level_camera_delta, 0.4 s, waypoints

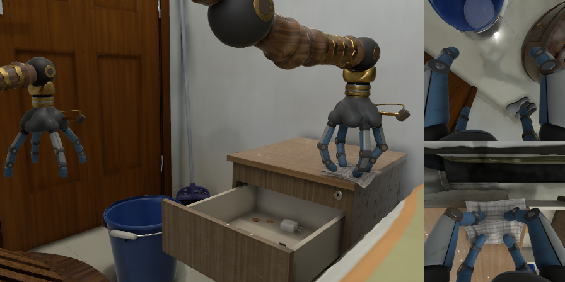R 362 232 855, 0 100 0, -100 0 -3, 65, tips 0 -42 179, 42 0 179, 0 43 178, -42 0 178. L -501 282 1014, 0 100 0, 72 0 -69, 195, tips 0 110 179, 110 0 179, 0 -110 179, -110 0 179. Camera 734, 0 20 98, 100 -1 0

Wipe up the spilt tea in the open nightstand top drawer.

R500504499499500499487t500508500i492500500m500494500r505500501 L500500500
